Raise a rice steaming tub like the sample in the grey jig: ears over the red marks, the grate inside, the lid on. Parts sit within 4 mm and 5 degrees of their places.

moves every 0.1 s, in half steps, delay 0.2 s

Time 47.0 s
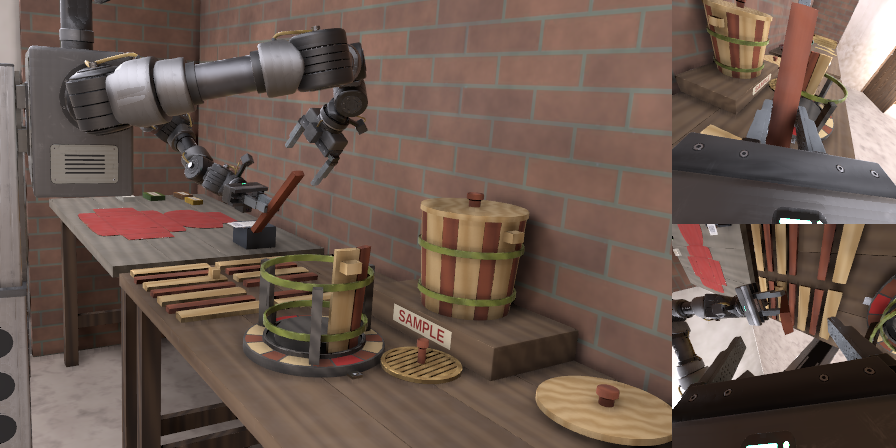C511 R481540631453576544556565448110e492484539 L463570648572518433432500427031e378527737

hold
R495506504500500500460
R490514508500500500460
R484526516500500500460
R478536522500500500460
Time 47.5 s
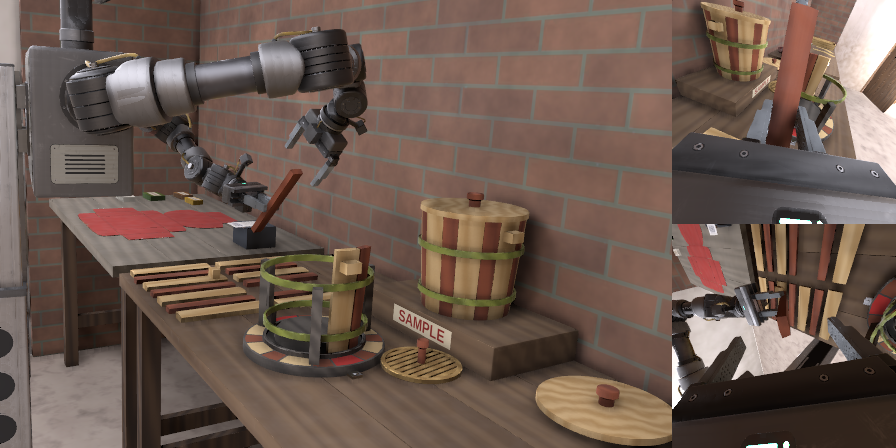C511 R480541632453576544556565448109e492485539 L463570648572518433432500427031e377527737

R476534521500500500460
R481526517500500500460
R490514508500502500460
R496506502500500500460
R500500500500500500460
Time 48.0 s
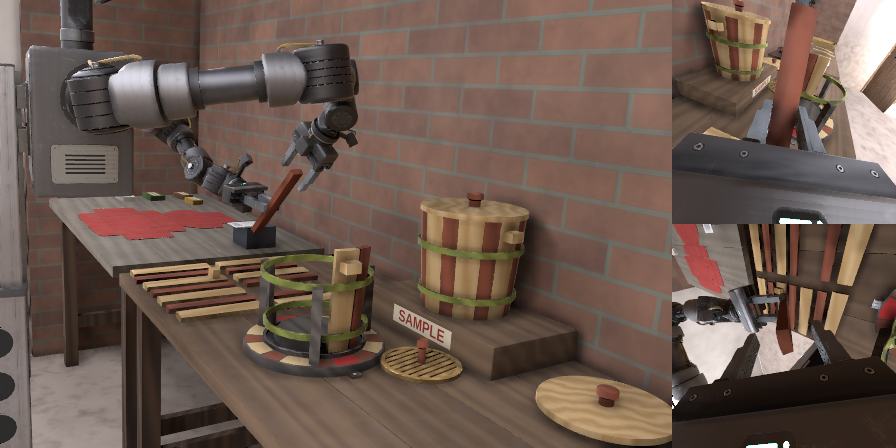C511 R475549636453576544556565448070e493490542 L463570648572518433432500427031e377527737

hold
R500500500500500500460
R498500499500500500460
hold
hold
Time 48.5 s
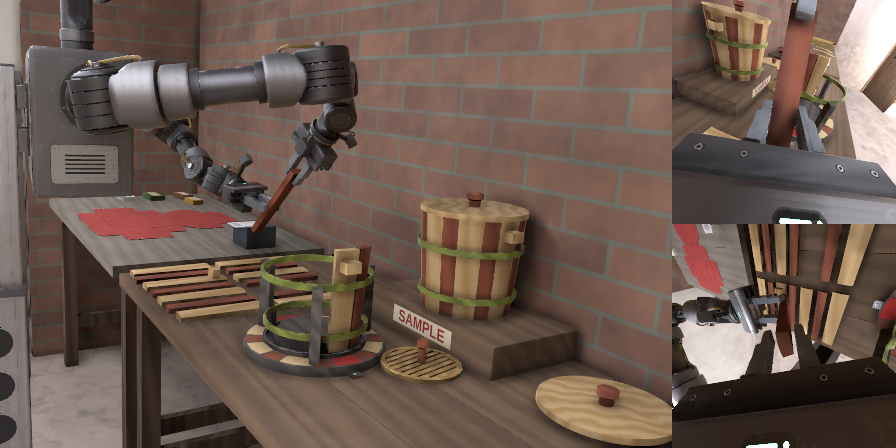C511 R475549637453576544556565448020e493491543 L463570648572518433432500427031e377527737

hold
hold
hold
L499500502500500500531
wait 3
L497498501
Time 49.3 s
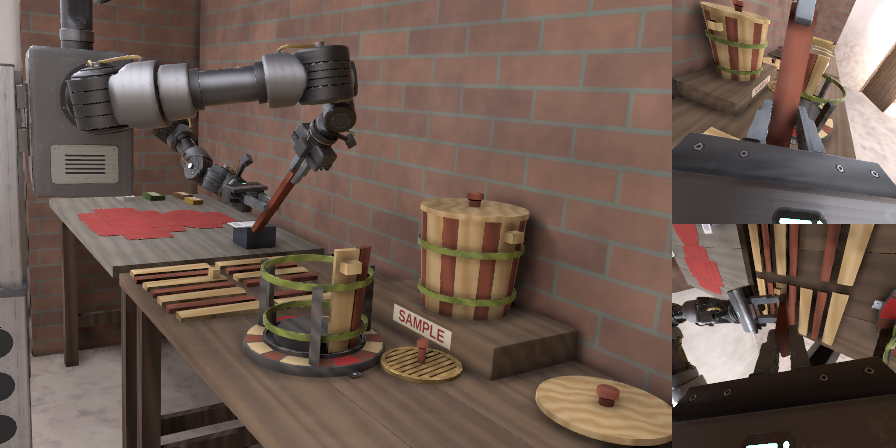C511 R475549636453577544556564448014e493491543 L463570648572518433432500427031e377527737

L495498504
R501496494497506501500 L487498513500500504500
R503492488491514504500 L481502524499498509500
R504484474480528507500 L492514525500492523500
R506480462471542510500e496474475 L506526517503488534500
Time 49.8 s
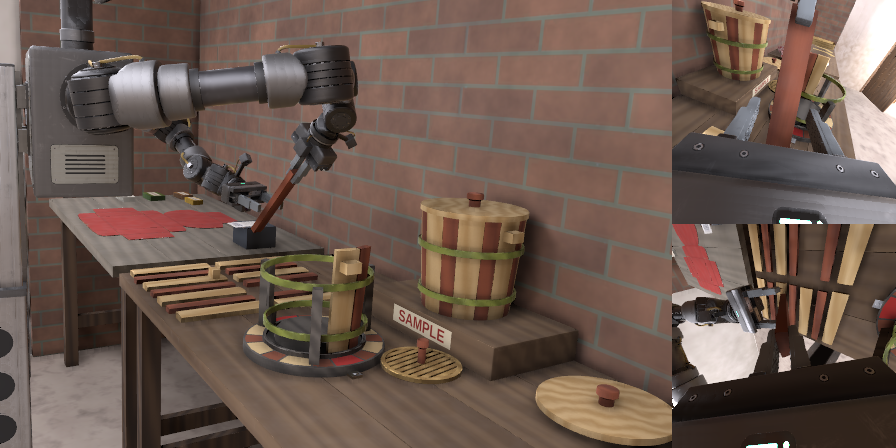C511 R475549636453577544555564446014e493490542 L462570650572518433432499427062e375526738

R510474452464552514500 L511520509503490527500
R511474446460558516500 L511512502502492515500
R510472443460562516500 L527528497503486530500
R508474447463562515500 L548550498503476553500e590450465
R511474446464564514500 L561562499505464566500
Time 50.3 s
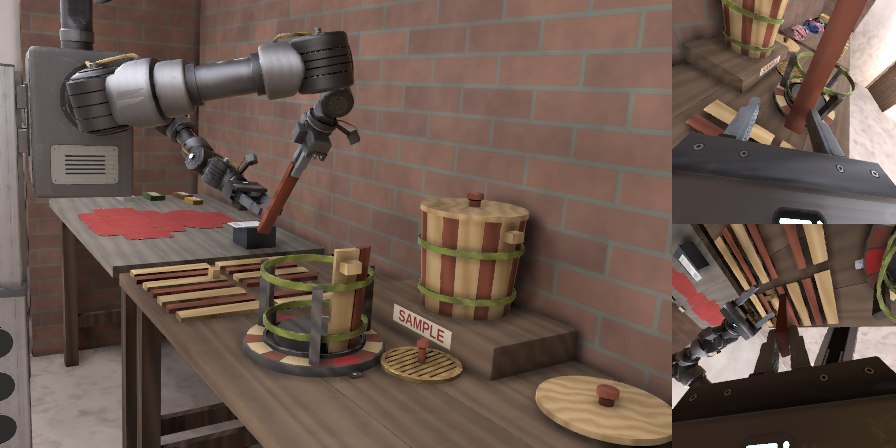C511 R477544626462584539522550416014e492485536 L462574654571534439439487422062e376521739

R513478443464566514500e489462472 L564564498510458566500
R511478442467566513500e483452469 L561564499512452563500
R509478445468566511500e481448470 L559560502515448558500
R507480446469568509500e481456470 L558558504517444554500
R509484445472568509500e480458467 L556558503520442549500
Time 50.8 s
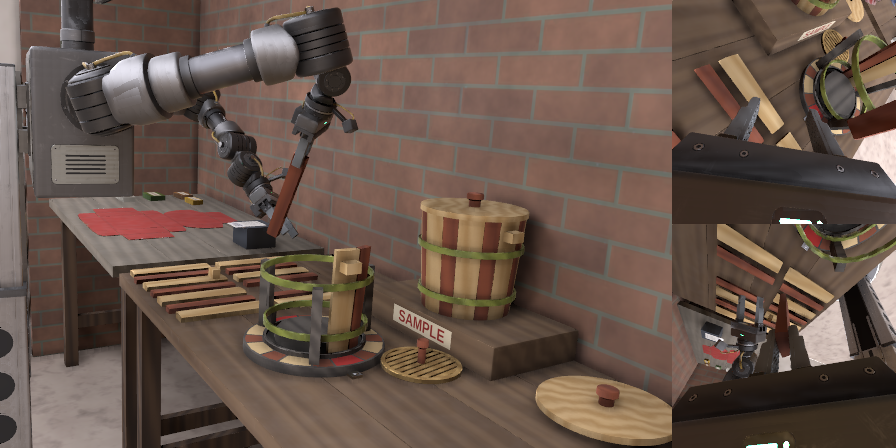C511 R480538612471591531464520409014e490476528 L476589653559571462478469407062e403507724

R512490444474568508500e481464465 L556560500523440544500
R515492444477570507500e478464466 L554560499524440538500
R513494443478570506500e480472463 L540560498520450528500
R512494444480570507500e478470466 L526560499515464518500
R512494444481572505500e478474466 L511550502508480510500
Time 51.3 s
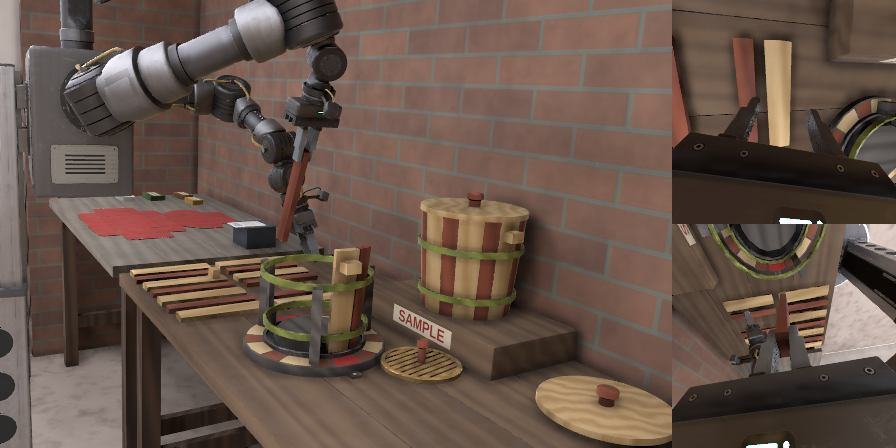C511 R483534597481596523416496446014e484466519 L492604654533594502537489408062e430507688

R512494444481574505500e475472467 L502536501e504540470
R513496443482574503500e478480466 L499518502502498501500
R514498441484572504500e478480466 L498508499
R517498440486572504500e477484463
R518498438487574502500e480490463
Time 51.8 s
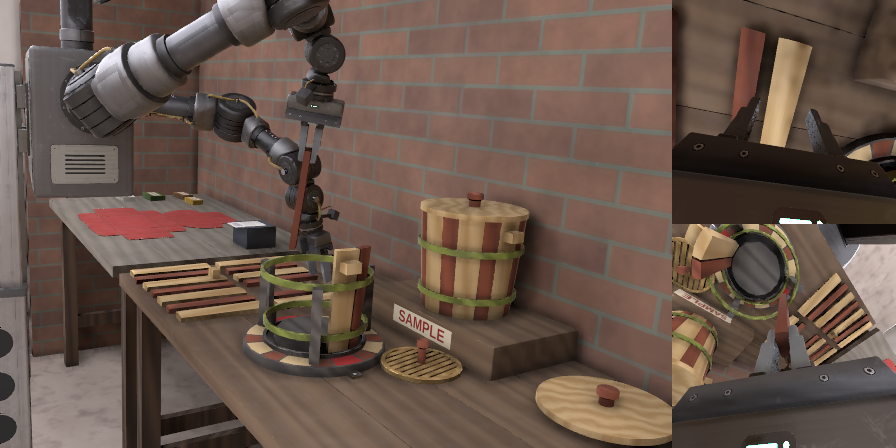C511 R486533582489598516401488510014e478459510 L495615654523596514553500415062e434517672

R518500438489574503500e485498463
R519500441489574503500e479490464
R521502438492574502500e479494464
R521504438492574502500e484506460
R520506440495568501500e490514462
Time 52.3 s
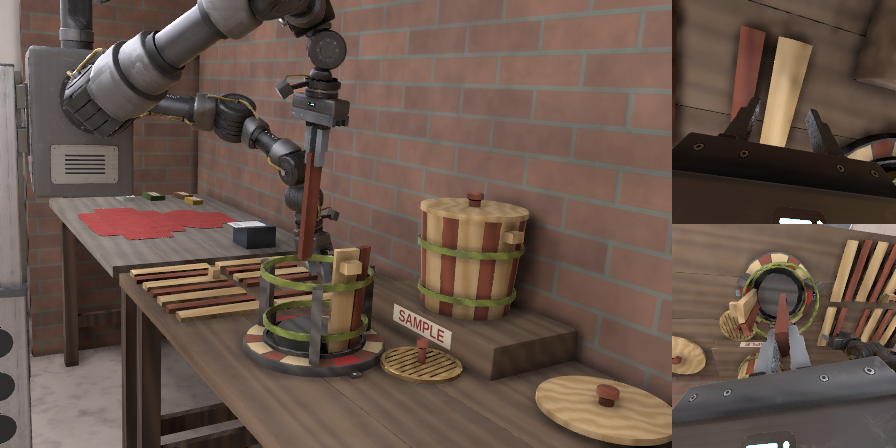C511 R491533566495599510429489570014e473457500 L495615654523596515553500415062e435517672

R518510446495562501500
R513508462497544501500
R510506476497528501500
R505502491499514502500
R501500498
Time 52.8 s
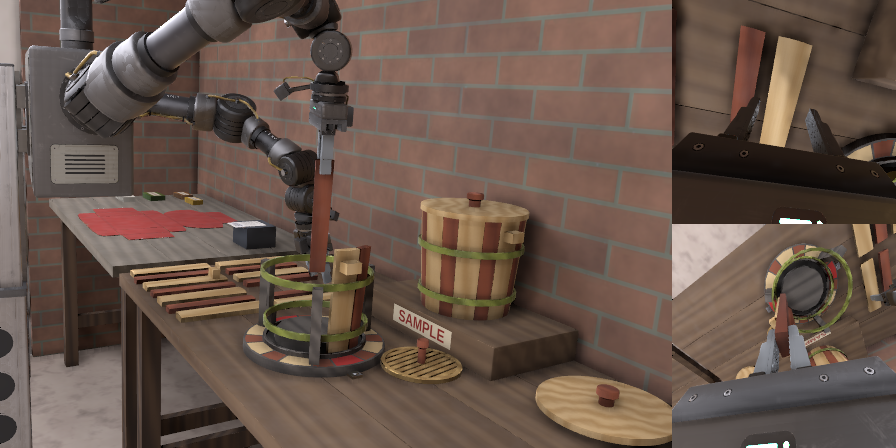C511 R496535552499600507478493597014e470460491 L495615654523596515553500415062e435517672

R500498500500500500500
hold
hold
R497500501
R499504502
R502508501
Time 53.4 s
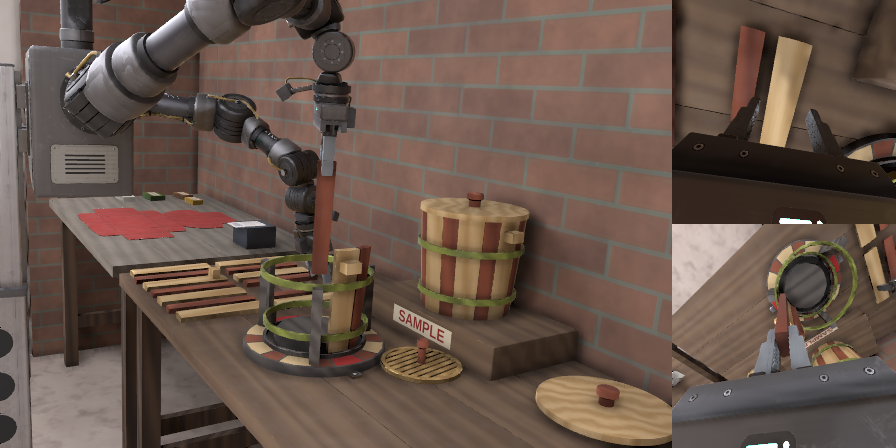C511 R496535550499600507484493599014e470460490 L495615654523596514553500415062e435517672

R503522502
R505540503501500498500
R505562503
R503580502e520534502
R502590501 L500504500
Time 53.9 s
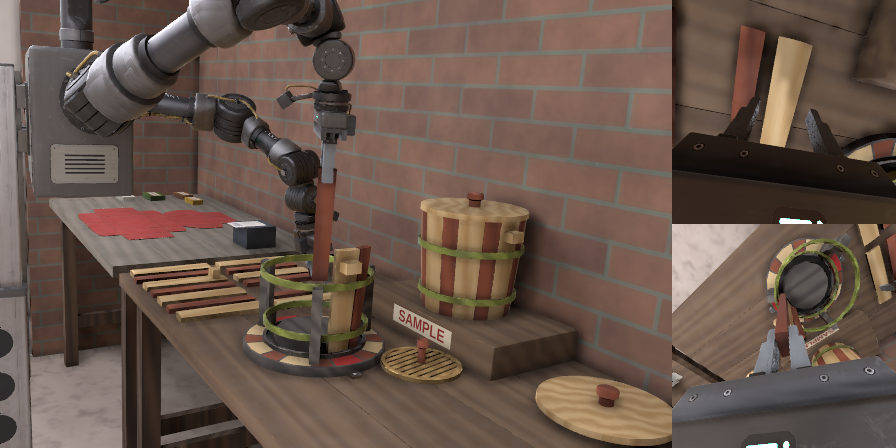C511 R497540551499600507484493598014e472463490 L495615654523596514553500415062e435517672

R501586503 L498508499
R501576503 L495518497
R502560501e520546502 L493530496
R501548498e515544498 L491540495
R501542498e512532500 L491544495501502498500e495544497
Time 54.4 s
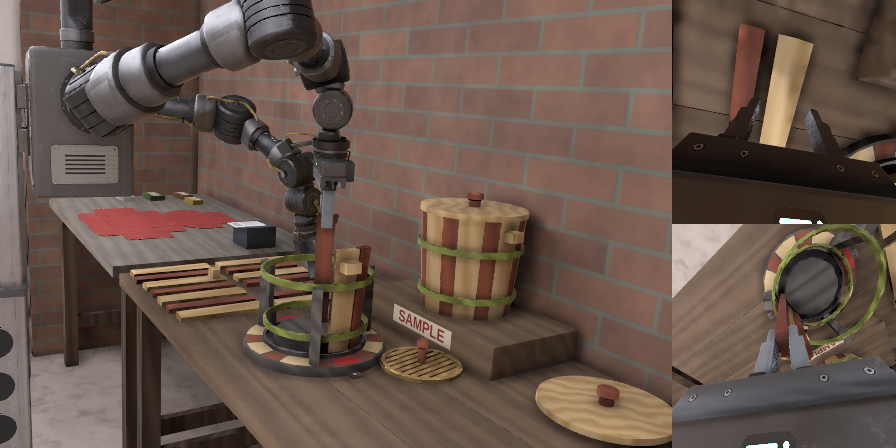C511 R498561551499600507484493598014e478473491 L495617654523596514553500415062e434518672

R501538498 L493542496e492544498
R503534499 L494534499500500500500
R502530501e508530498 L496524500
R501526498e507532500 L498516499
R499520497e504522500 L500508500
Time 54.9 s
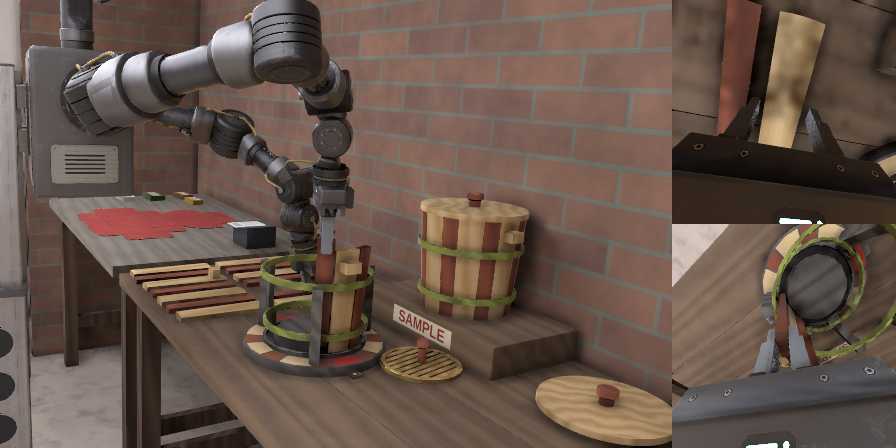C511 R498573551499600507484493598014e481481492 L493627653524596515553500415062e433528670

R500510500e503512499
R499504502e502504501
hold
hold
hold
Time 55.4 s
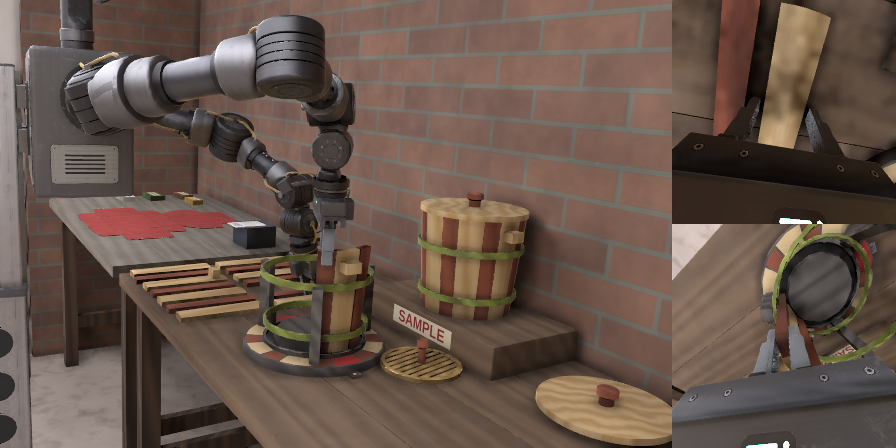C511 R499577551499600507484493598014e482486491 L493630653523596515553500415062e433529669

hold
R500498500500500500540 L500500500500500500460
R499498502500500500540 L500500500500500500460
R499498502500500500540 L498500499500500500460
R500498500500500500540 L498500499500500500460
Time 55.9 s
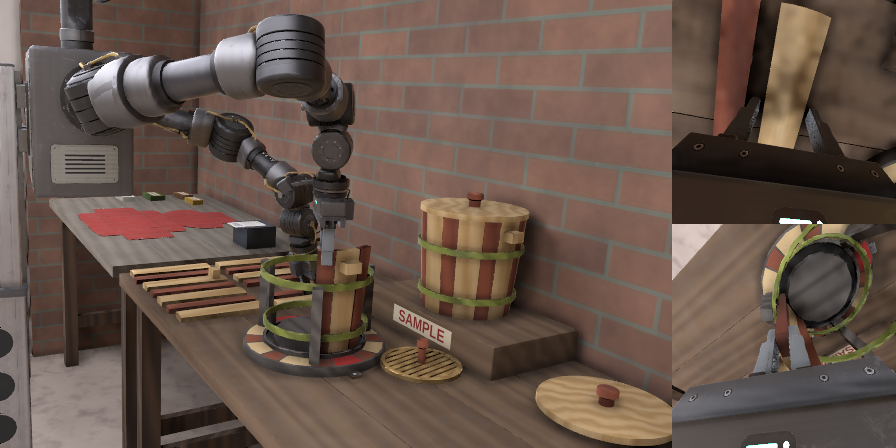C511 R499577551499600507484493598014e482486491 L493630653523596515553500415062e433529669

R500498500500500500540 L500500500500500500490
R500496500500500500540 L500500500500500500490
R499484502500498500540 L500498500500500500490
R498468508500498500534 L499494502
R493450524503494502500 L499482502
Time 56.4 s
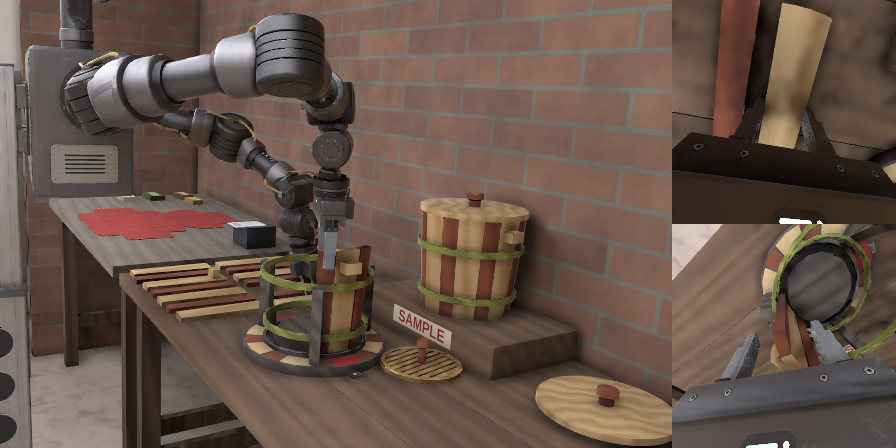C511 R499576551499600507484493598076e482486491 L493630653523596515553500415049e433529669

R488440544508488507500 L498468503
R482434573512482512500 L494444503498504499500
R477436593516478516500e512468551 L488426505496512495500
R475438609520474517500e512468558 L482416503490526489500
R473438612521472515500 L473414498486540485500
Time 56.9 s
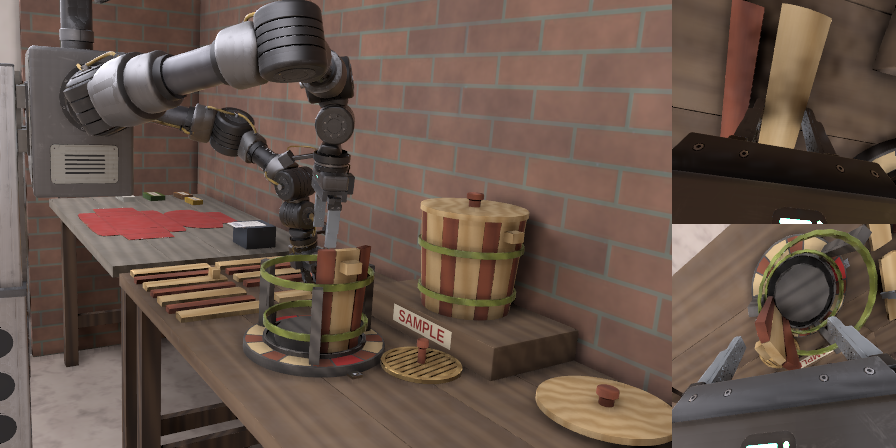C511 R497564560494599512477487596110e482480495 L492623653524596514552500414049e433524673

R472440614521472515500 L466416491483552478500
R472446614523474516500 L460422485480560472500
R473460616524474514500 L459424483481562465500
R473468621527474514500e517504570 L459420483484560460500
R473478621528476512500e516510572 L461420484487558455500
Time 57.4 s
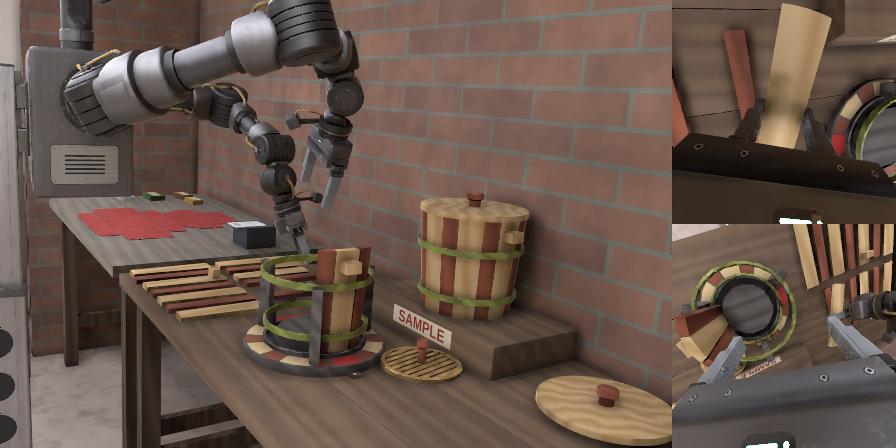C511 R490548588476593526458465584110e486474511 L485602652540591491516483403049e423509701

R473480621528476512500e514518574 L458420484490556450500
R472484614526478511500e513524573 L458420484492552447500
R477486602525482508500e510524566 L458420484493548445500
R485490572518488506500 L462424487495540446500
R491494543512492503500 L465432489497534447500
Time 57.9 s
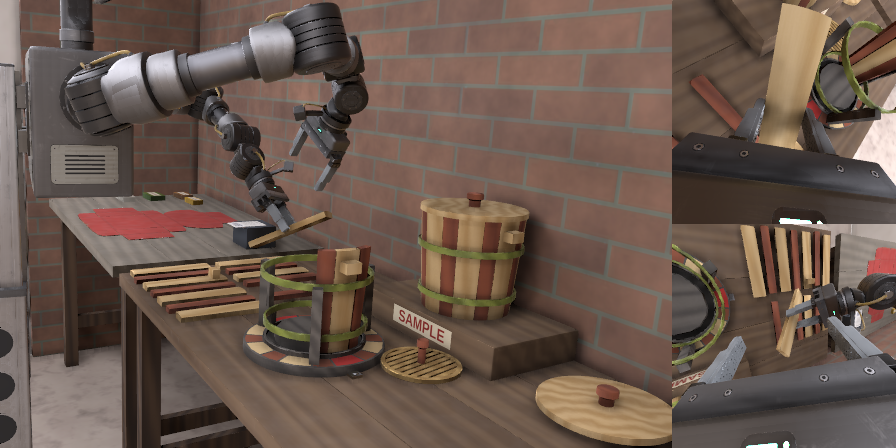C511 R483542620458582539446443562110e490477531 L474581647559568457458480411049e401508726

R496498519 L473450491498524460500
L482468494499516474500
L493484496
R501500498
L501500498498500499500
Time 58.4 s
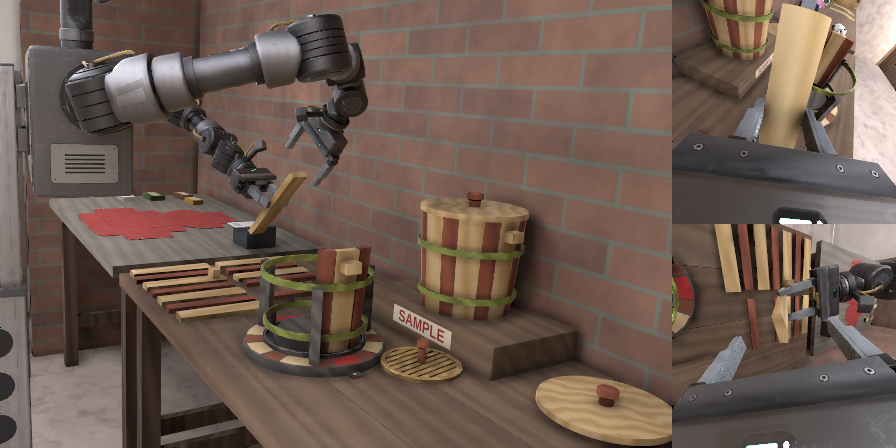C511 R481541631454577544444436552110e491480538 L466566645567542438432499426049e385515736

L500500500
hold
R497500501500500500460
R495506504500500500460
R490514508500500500460
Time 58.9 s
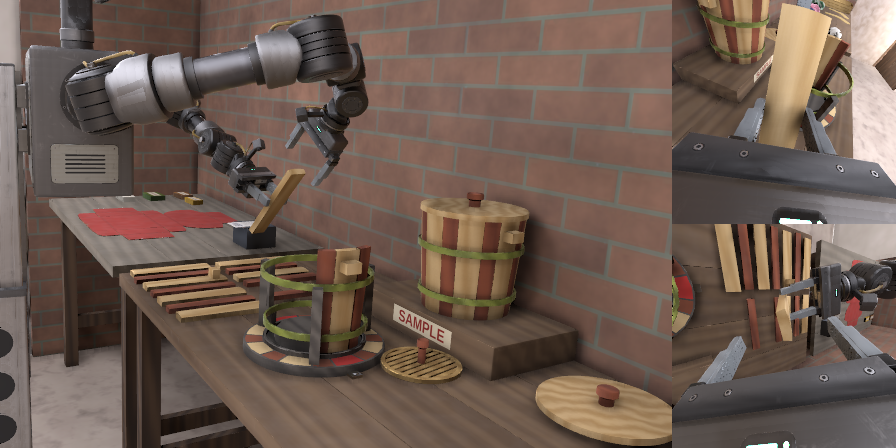C511 R481541631454577544444436553110e491480538 L466566645567540437431500427049e384515736

R484526516502500501460
R478534522502500501460
R479534520500500500460 L500500500
R482526515500500500460
R490514508500500500460
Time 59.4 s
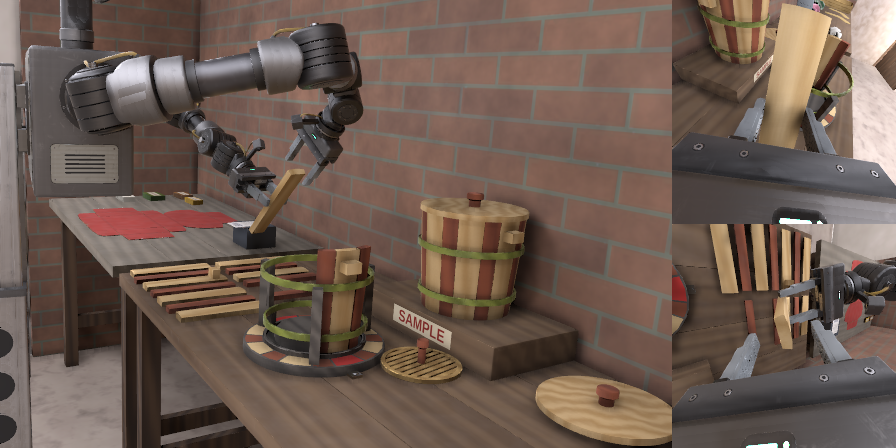C511 R478545634453576544444435552064e492484540 L466566645567540437431500427049e384515736

R496506502500500500465
hold
hold
hold
hold
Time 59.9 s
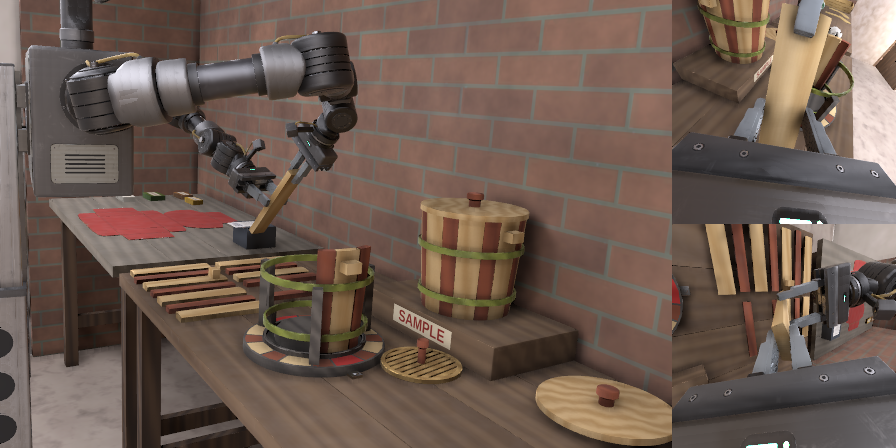C511 R475549636453577544444436552016e492486543 L466566645567541437431500427049e384515736

hold
L497498501500500500514
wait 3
L499498502
L495496504
R503496495503494495500 L484492511499500502500e482486510
R506490490504484489500 L474494517500496507500e478476513
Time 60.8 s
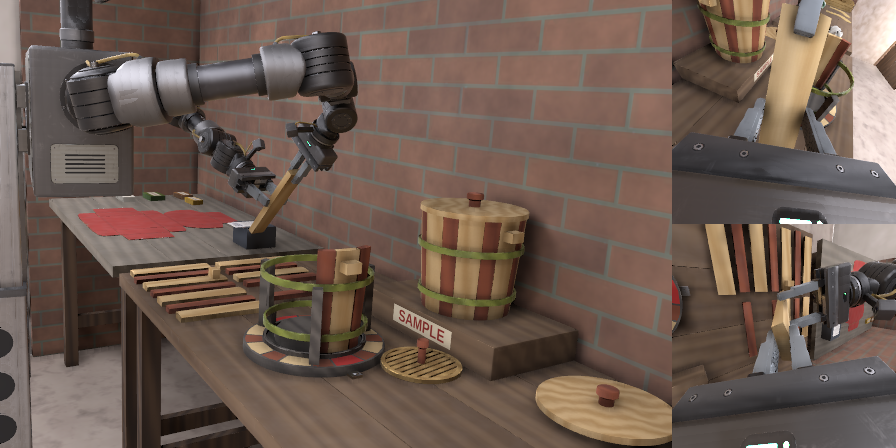C511 R475549636453576544444436552016e492486543 L466566645566541438432500427053e384515736

R512482479511468478500 L468508511499490521500
R520476470514454469500 L468524500500486532500
R527472462517446464500e480434495 L480518495500490523500
R529472459518440462500 L492512493501492514500
R529472459518436462500 L489534479501484531500
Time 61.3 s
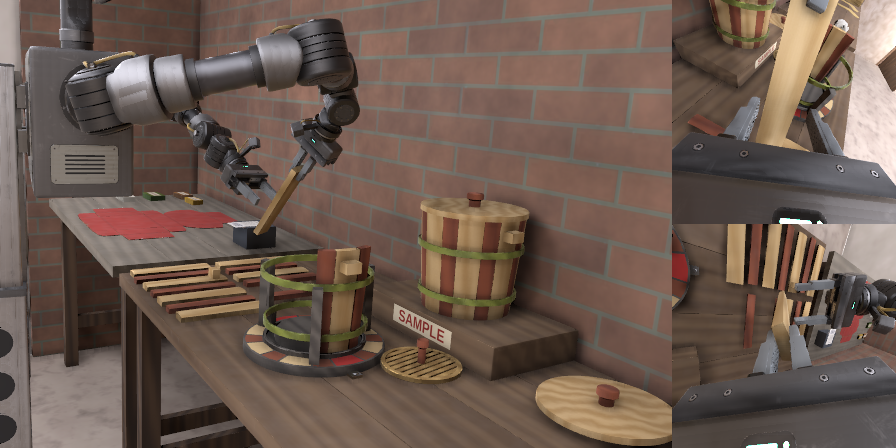C511 R478546633456580540426442534016e491480542 L460567648564549441437491423063e382510737

R528472461515434463500 L481558465502472552500
R531472460514434464500 L479572457503462562500
R530476457515434467500 L480574456506456561500e624446404
R530478457515430467500 L477574456508452561500e630444379
R529478459512430468500 L477572461512448558500
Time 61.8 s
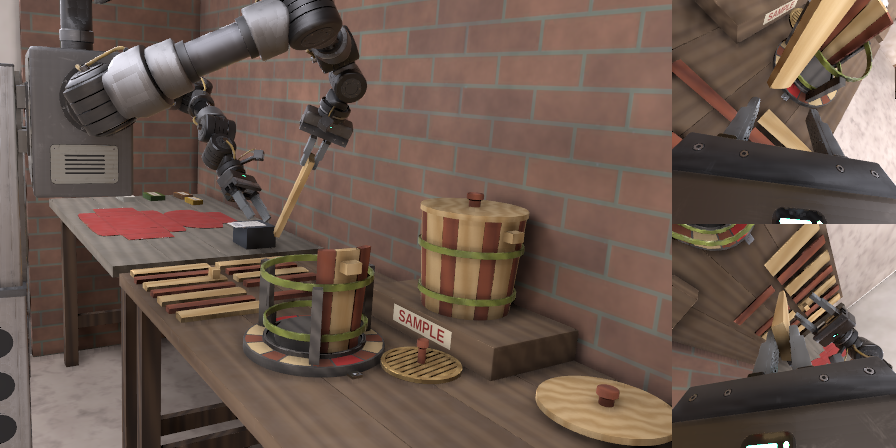C511 R486539622465589529407470478015e484464541 L456578642554570453459473413063e397503728

R529480459511430469500e478464498 L474570461517444554500
R529486459509430473500e489482496 L471570462519442551500
R530490457508428475500e496492495 L474568461522442545500
R533494457507426476500e499496495 L476568462523444539500
R531496456506426478500e500498493 L481568470520454528500e539556400
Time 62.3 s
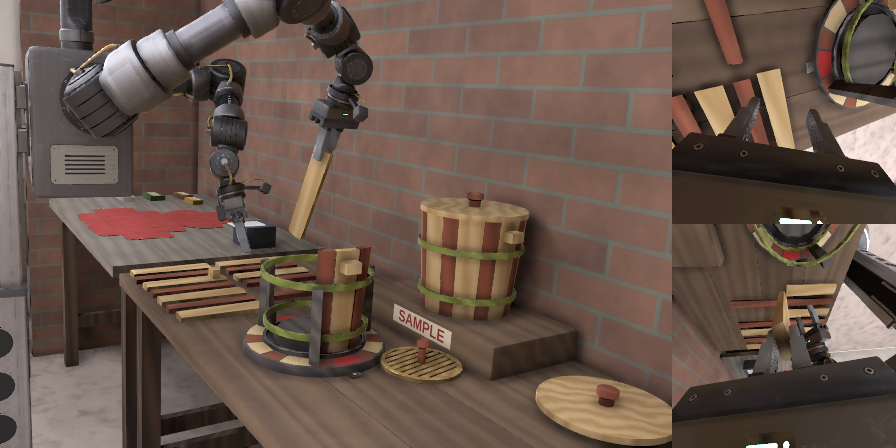C511 R493534611475595520435499424015e478454540 L449597631527595483517478404063e427495694

R531496456507424481500e500498493 L484564479514468520500e520576440
R532494458506424482500e502502489 L490550489507482511500e507564472
R533496457504424481500e501500491 L495534497
R532498454503424483500e499496490 L500516500
R534498450504424486500e496494491
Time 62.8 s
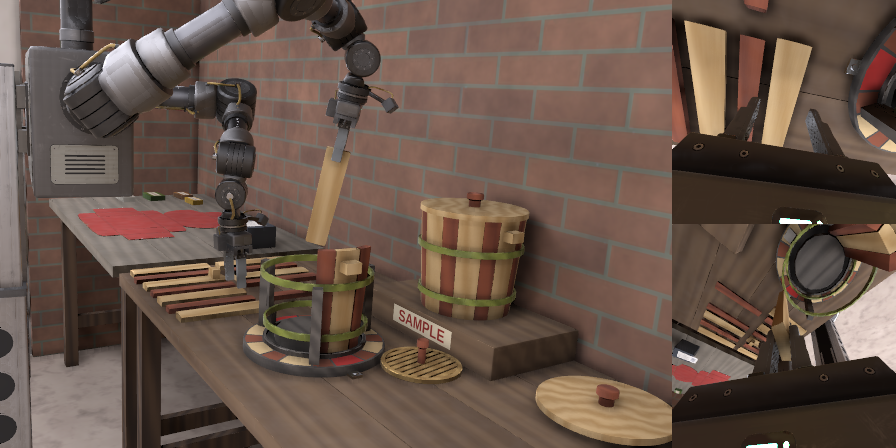C511 R502533599482598512497512401015e478453538 L445614624506600503552500415063e435509671

R534498450503424488500e498498487 L500500500
R537498450503424488500e499498486 L500500500
R537500450503424490500
R538504451502424492500e499500486
R536508451501428494500e504506486
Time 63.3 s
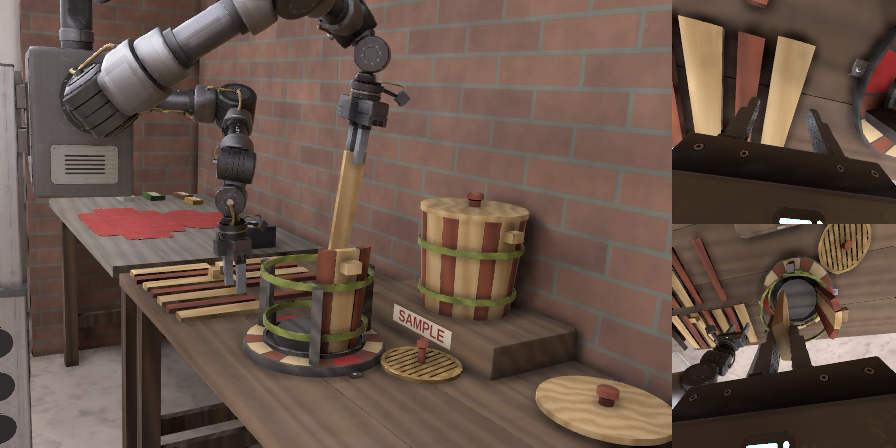C511 R511532586490599505562510422015e478452534 L445616624506600504553500415063e435511671

R534510455501434494500e507512483
R525508466502452497500e506510485
R515506479501470498500
R507502492500484500500
R501500498
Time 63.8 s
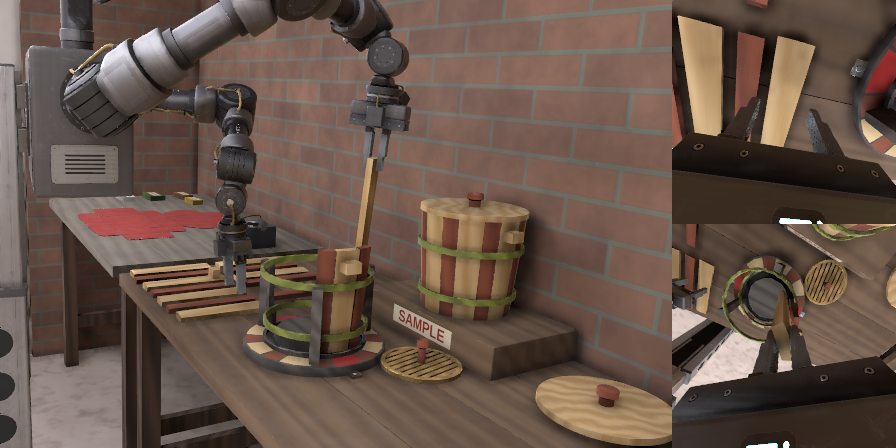C511 R520534575493600502595507471015e479454530 L445616624506600504553500415063e435511671

hold
hold
R499504497 L500500500500500500496
R499514497501502498500
R498532496
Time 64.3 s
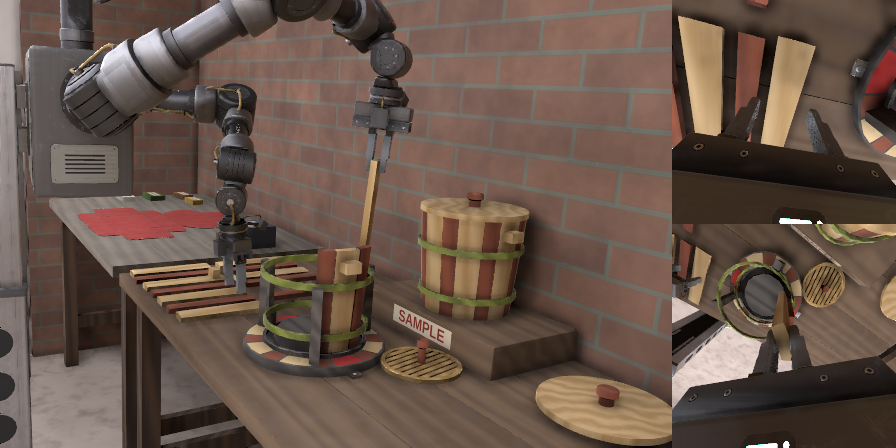C511 R521535573493600501597507477015e479454530 L445616624506600504553500415063e435511671

R497550494e519536479
R497572494e529554478
R498586496
R498588499 L497506498
R497580501e526560488 L491514495
